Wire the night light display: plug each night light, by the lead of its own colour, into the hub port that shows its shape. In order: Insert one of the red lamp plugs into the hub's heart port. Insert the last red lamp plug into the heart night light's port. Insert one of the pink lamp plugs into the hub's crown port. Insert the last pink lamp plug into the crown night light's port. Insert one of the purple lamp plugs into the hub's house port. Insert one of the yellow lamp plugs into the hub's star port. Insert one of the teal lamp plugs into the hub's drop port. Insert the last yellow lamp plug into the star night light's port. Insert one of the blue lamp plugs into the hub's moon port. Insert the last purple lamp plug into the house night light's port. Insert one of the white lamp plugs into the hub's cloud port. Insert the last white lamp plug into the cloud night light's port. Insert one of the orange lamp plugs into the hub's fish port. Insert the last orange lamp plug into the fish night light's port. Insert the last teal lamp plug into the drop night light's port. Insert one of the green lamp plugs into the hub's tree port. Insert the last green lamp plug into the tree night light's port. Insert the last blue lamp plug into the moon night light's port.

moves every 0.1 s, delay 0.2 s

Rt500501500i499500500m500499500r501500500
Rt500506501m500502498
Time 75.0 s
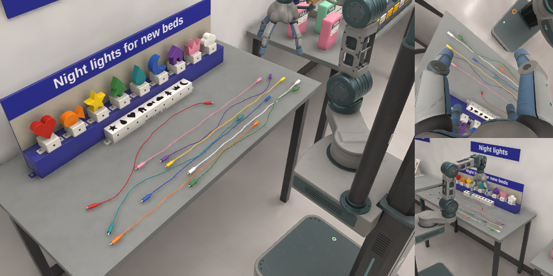C542 R564686587500600500426500433160t500407658i593500658m500593658r407500658e613630535

Rt500517504i484500505r516500505
Rt500518504i484500505m500501498r516500505
Rt500517503i483500505m500498500r517500505
Rt500514500i483500503m500496500r517500503
Rt500511499i484500503m500495501r517500503
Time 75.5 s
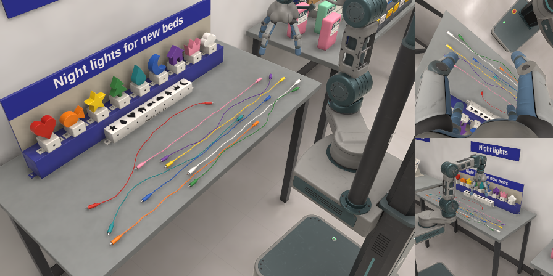C542 R564686587500600500426500433155t500421661i583500661m500594656r417500661e613630535

Rt500511499i487500502m500495501r517500502
Rt500511498i490500501m500494501r517500501
Rt500511497i493500500m500494501r517500500
Rt500509497i495500499m500494500r517500499
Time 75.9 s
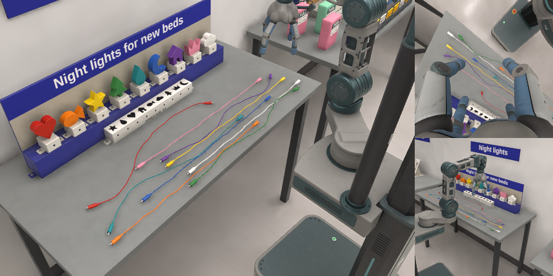C542 R564686587500600500426500433134t500436661i565500665m500590657r436500665e613630535

Ri496500499m500495500r517500498
Ri496500499m500495500r517500498
Ri495500499m500494500r516500497
Ri495500499r516500496 B500500504
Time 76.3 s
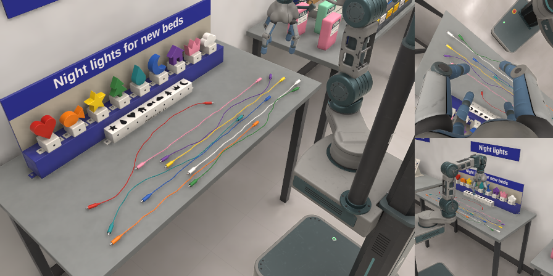C542 R564686587500600500426500433116t500448658i558500664m500583657r455500664e613630535

Ri495500499r516500495 B500500513
Ri495500499r516500495 B499500527
R499500499i495500498r515500494 B498500540
Ri495500498r515500493 B498500550
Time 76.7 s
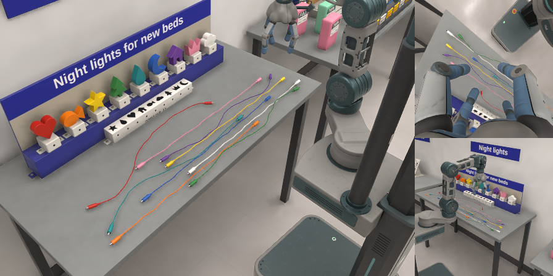C542 R563686586500600500427500432110t500449658i553500663m500577657r474500660e612630535

R499499499i495500498r514500493 B498500559
Ri495500498r514500492 B498500566
Ri495500498r513500491 B498500570
Ri495500498r513500491 B498500573
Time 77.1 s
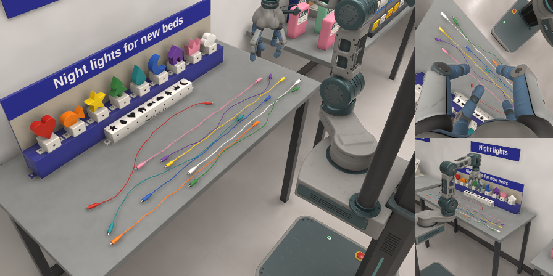C542 R548686575500600500438500422109t500449658i547500661m500577657r491500653e604630532

Ri495500498r512500490 B498500574
Ri496500498r512500490 B498500572
Rr511500489 B498500567
Rr511500489 B498500561
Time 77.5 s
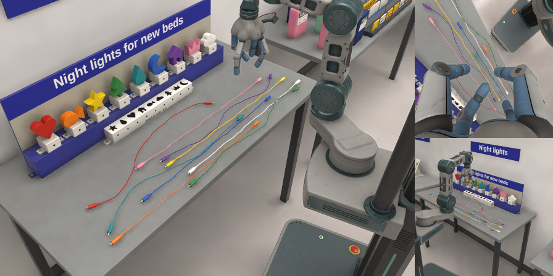C542 R529686554500600500457500410109t500449658i541500659m500577657r506500643e594630525

Rr510500489 B498500552
Rr507500490 B498500542
Rr504500492 B499500530
Rr502500494 B499500517
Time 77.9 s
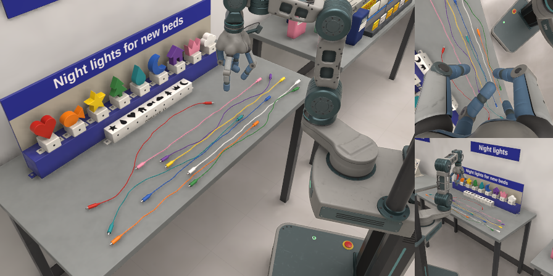C542 R517685534500600500475500403109t500449658i539500657m500577657r518500631e586630517

R500501502r502500494 B501500506
Rr502500494 B510500502
Rr501500494 B524500504
Rr501500494 B538500507
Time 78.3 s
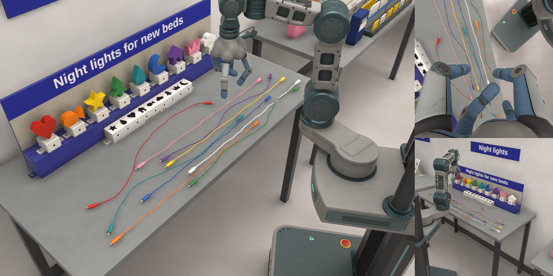C542 R514685527500600500481500402109t500449658i539500657m500577657r523500623e584630515

Rr501500495 B548500510
Rr501500494 B554501512
Rr500500494 B556501513
Rr500500495 B554501511
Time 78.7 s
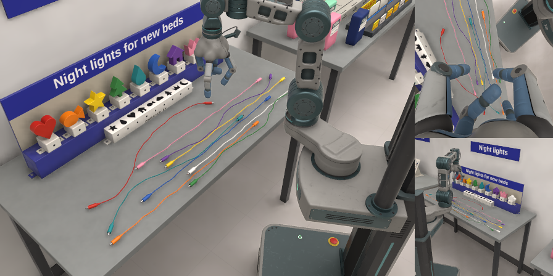C542 R498686527500600500483500401109t500449658i539500657m500577657r524500616e568630517

Rr500500495 B549500508
Rr500500495 B539500507
Rr500500495 B526500506
Rr500500495 B512500504
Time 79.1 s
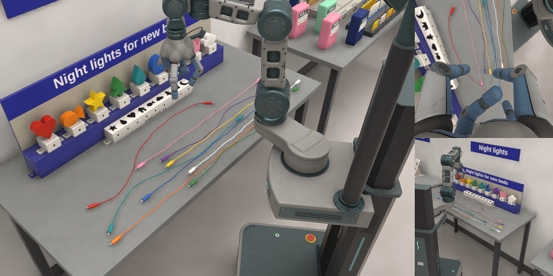C542 R472686527500600500487500401109t500449658i539500657m500577657r525500610e543630519

Rr500500495 B503500495
Rr499500495 B501500483
Rr499500495 B502500469
Rr499500496 B503500456
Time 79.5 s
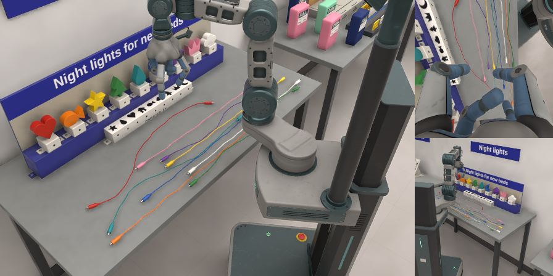C542 R465686527500600500487500401109t500449658i539500657m500577657r524500604e535630519

R501500501 B504500446
B505500438
B506500432
R500501501 B506500428
